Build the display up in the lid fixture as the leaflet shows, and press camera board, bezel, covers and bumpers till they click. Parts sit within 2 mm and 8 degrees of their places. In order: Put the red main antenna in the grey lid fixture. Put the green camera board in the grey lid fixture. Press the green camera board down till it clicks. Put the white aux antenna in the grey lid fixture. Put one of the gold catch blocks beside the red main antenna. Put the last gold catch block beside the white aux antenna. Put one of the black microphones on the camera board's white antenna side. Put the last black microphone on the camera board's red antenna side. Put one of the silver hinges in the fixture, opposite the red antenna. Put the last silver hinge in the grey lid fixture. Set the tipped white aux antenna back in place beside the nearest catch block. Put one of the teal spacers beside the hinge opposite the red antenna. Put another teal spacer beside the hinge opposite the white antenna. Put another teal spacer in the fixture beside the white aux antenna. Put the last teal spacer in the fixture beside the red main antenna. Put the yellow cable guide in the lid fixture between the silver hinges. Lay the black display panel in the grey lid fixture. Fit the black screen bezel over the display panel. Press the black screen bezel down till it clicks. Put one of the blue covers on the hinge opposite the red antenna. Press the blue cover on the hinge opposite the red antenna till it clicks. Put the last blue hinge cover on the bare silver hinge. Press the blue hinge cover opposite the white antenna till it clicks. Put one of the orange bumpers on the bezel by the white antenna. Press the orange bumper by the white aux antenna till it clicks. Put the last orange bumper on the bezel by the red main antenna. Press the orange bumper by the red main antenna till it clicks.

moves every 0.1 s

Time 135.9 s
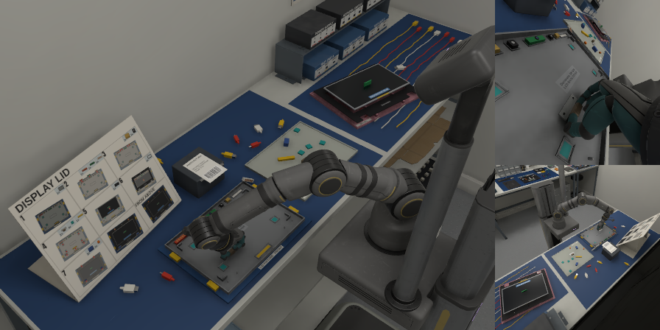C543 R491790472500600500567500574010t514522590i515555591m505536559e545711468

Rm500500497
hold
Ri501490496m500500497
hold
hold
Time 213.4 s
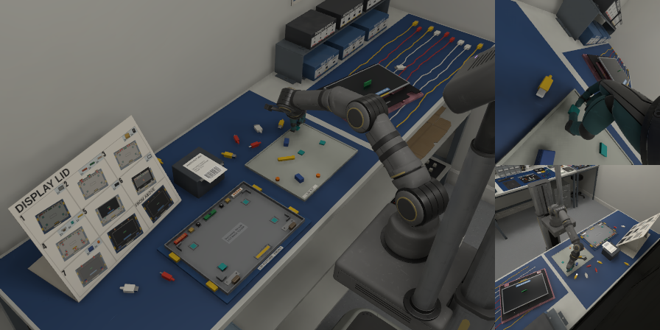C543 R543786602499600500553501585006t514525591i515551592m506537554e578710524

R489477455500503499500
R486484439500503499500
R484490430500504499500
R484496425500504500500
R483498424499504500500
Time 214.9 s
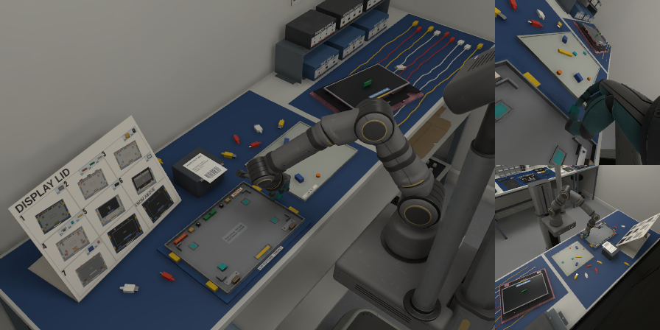C543 R523781514500600501565500576006t515525591i515551592m506538553e574690490

R489507450499503500500e486508492
R492511465
R496511482
R498510492
R500506498
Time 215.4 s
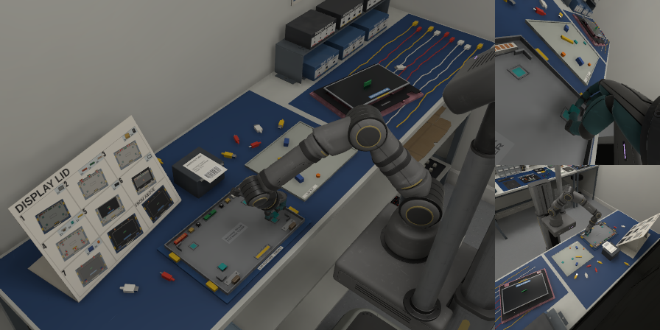C543 R520785501500600500567500574006t515525591i515551592m506538553e569693487

hold
hold
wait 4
R501499502
hold
hold
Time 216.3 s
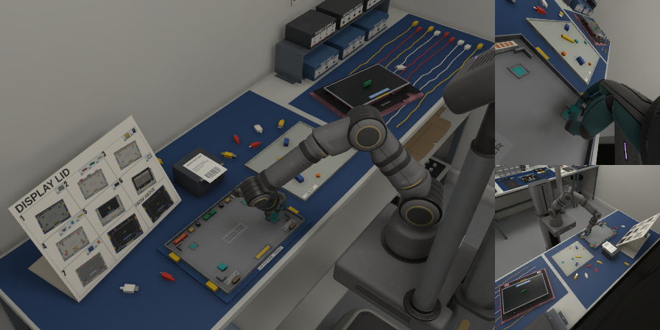C543 R521785502500600500567500575006t515525591i515551592m506538553e569693488

R500500501
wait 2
R500503501
R500506501
R500509500
R500509500
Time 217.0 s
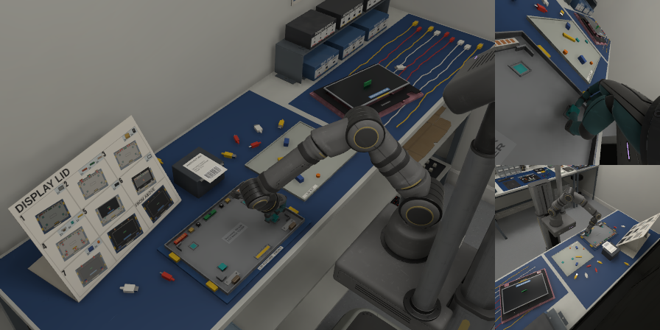C543 R520787502500600500567500574006t515525591i515551592m506538553e568694488

hold
hold
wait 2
R501502501
R501504501t501505498i501496498m500500499
Rt500502499i500498499m500500499
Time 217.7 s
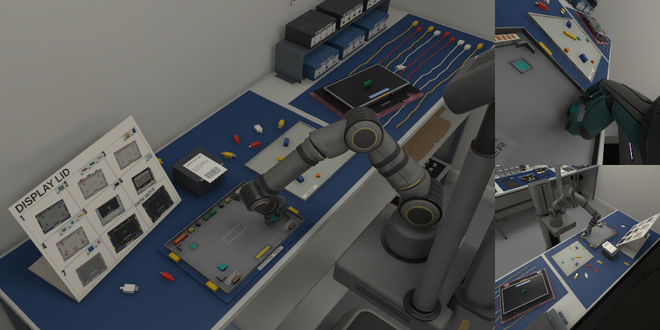C543 R520789501500600500567500575006t515525591i515551592m506538553e567695488

Rt500499500i500501500m500500501
Rt500498500i500502500m500500501
Rt500497500i500503500
Rt500497500i500503500
Rt499497500i499505500m500500502
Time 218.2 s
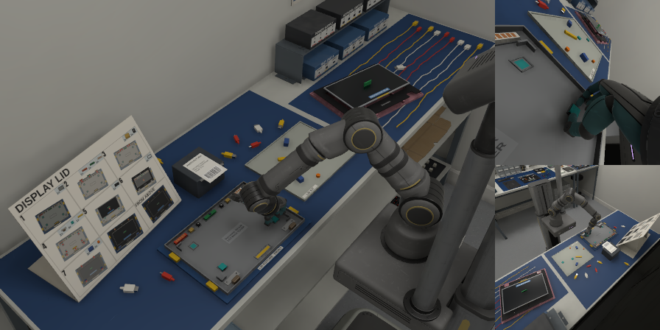C543 R521790501500600500567500575010t515522590i515554592m506538554e567695488

Rt499499500m500499504
Rm500499506
Rt500501500m500499506
hold
Rm500500503
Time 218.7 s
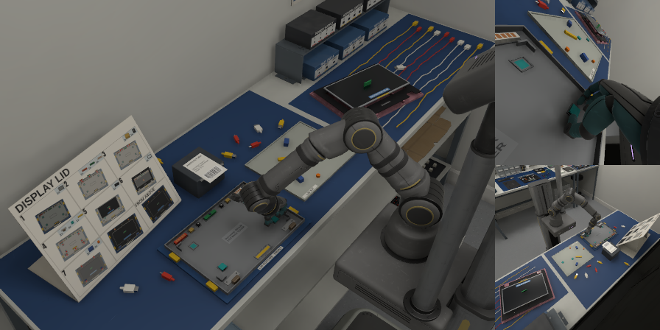C543 R521790501500600500567500575012t514521591i514557592m506536561e567695488

hold
hold
R500496500
R501491501t500499500
R503484506
R508479515500498500500
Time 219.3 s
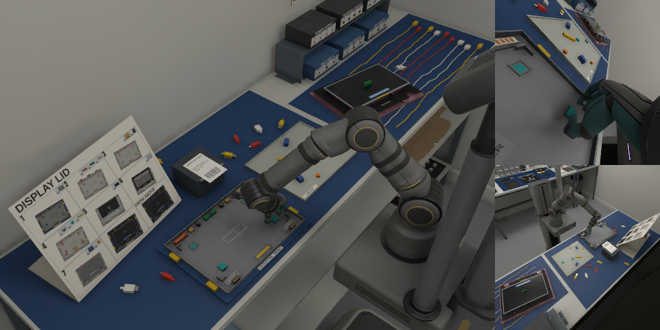C543 R521787502500600500567500575013t514521590i514557592m506536562e568694488

R515479530500497500500
R523482544500495500500
R530489558500494500500
R535494566500494499500
R537498570500494499500
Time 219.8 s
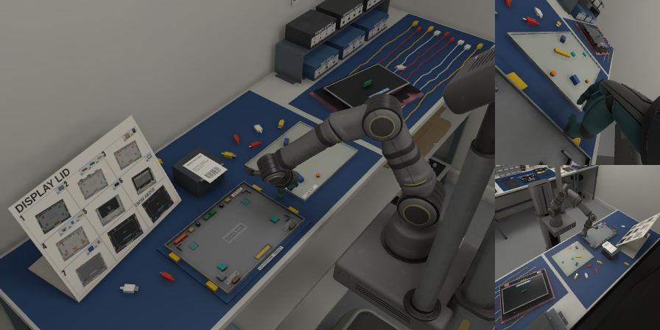C543 R531781523500600500561500579013t514521590i514557592m506536562e578687490

R538499571500494500500
R538499572500493500500
R538499571501493500500
R538499571501493500500
R538500571501494500500
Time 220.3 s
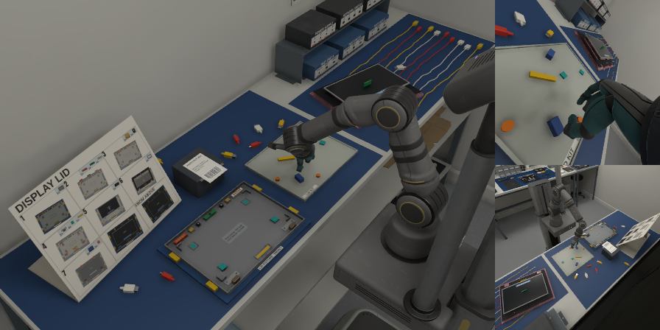C543 R546781552500600500553500585013t514521590i514557592m506536562e586685495

R538500571500494500500e512504522
R537500571500494500500
R536500569500493500500
R533500564501493500500
R527504551501494500500
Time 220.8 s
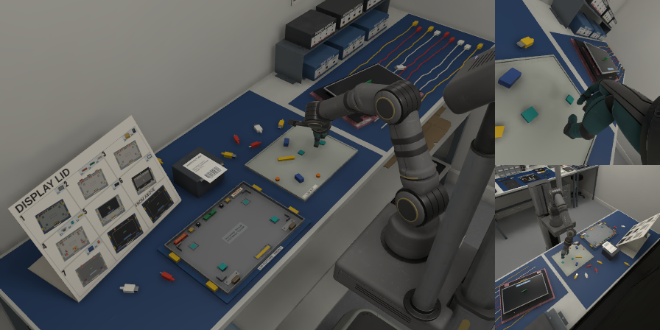C543 R561781580500600499545500589013t514521590i514557592m506536562e590687505

R520508537501496500500
R511510521
R505509510
R501506503
R500503501
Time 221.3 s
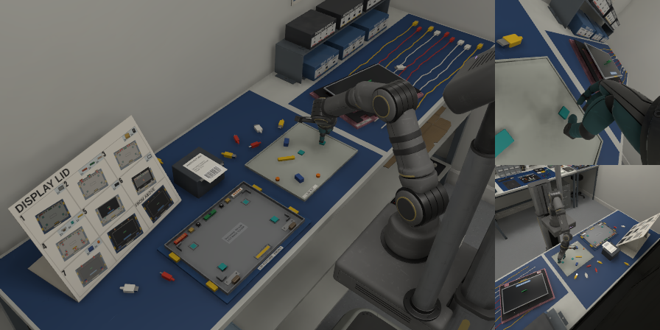C543 R565784588500600500543500590013t514521590i514557592m506536562e590690510

hold
hold
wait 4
R499500499
hold
hold
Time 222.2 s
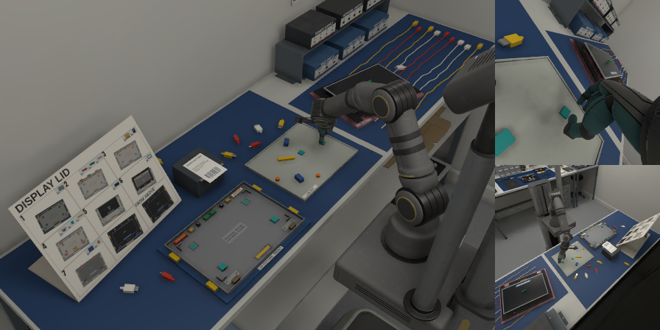C543 R564785588500600500543500590013t514521590i514557592m506536562e589690510

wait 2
R500503501
R499507501
R499512502
R498515502
R499514502
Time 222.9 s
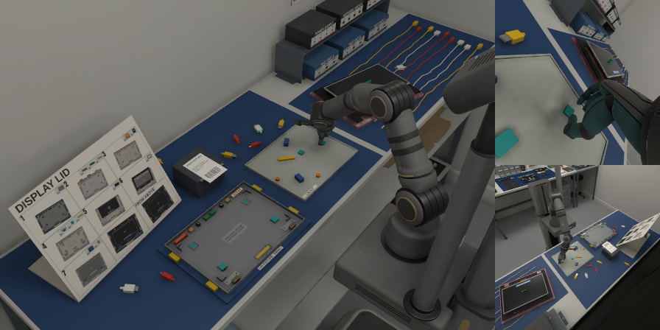C543 R564788588500600500543500590013t514521590i514557592m506536562e588692511

R499512501
R500508501
hold
hold
Rt501503500i501497500
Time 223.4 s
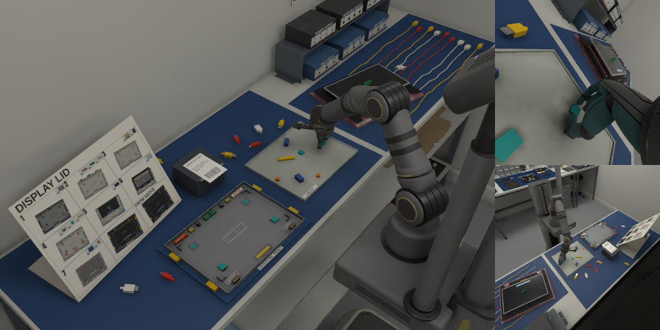C543 R564791588500600500543500590013t514521590i514557592m506536562e587693513

Rt501505500i501495500
hold
Ri500495500
Rt500502500i500495500
Rt500498499i500499499
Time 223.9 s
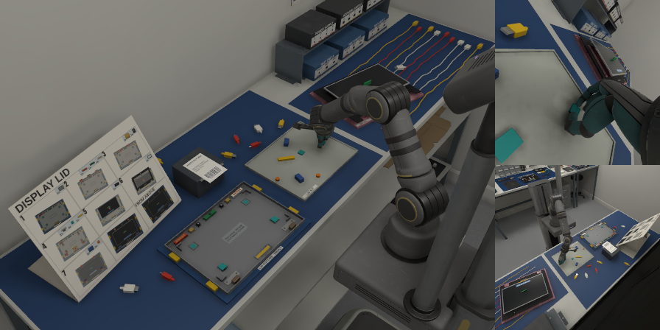C543 R564791588500600500543500590006t515525591i515552592m506536562e587693513

Rt500500499i501498498m500500499
Rt500502499i501497498m500500498
Rt500504499m500500497
Ri500497499
Ri500496499m500500497
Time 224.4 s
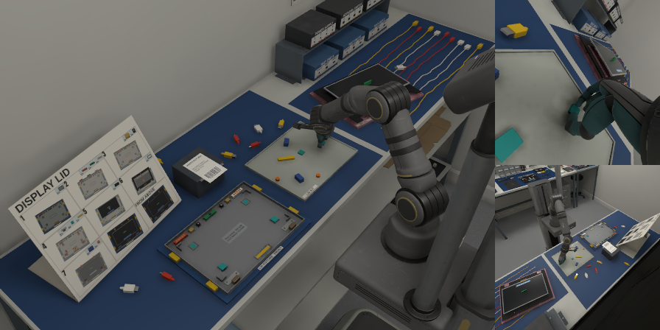C543 R564791588500600500543500590006t514525590i515551591m506536559e587693513

hold
Rt501504498m500500497
Rt501505498i501495498
Rt501506498i501494498m500500497
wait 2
R500497500t501507497m500501498
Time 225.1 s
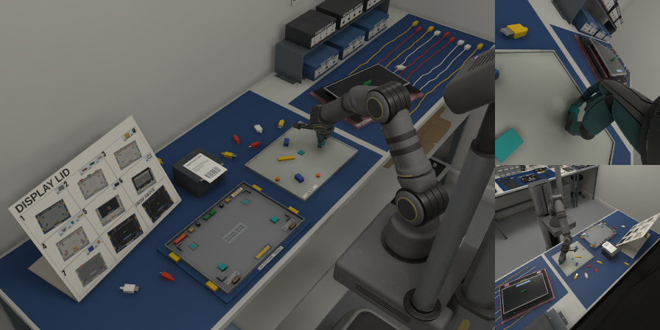C543 R564791588500600500543500590006t515525591i515551592m506536555e587693513

R499492499500499500500
R495484496500497500500
R489478490500494500500
R478475478500488500500
R467478465500481500500
